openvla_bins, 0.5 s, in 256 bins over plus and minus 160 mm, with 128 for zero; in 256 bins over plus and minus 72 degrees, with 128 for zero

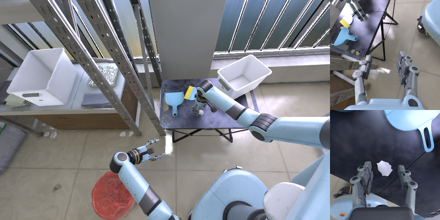R 223 -3 993, 9 46 88, 78 -58 23, 60. L -28 194 800, 68 -8 73, 31 93 -18, 60. Camera 1287, -9 -47 -88

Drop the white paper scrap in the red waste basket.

126 130 135 128 128 128 148 128 128 128 128 128 128 146
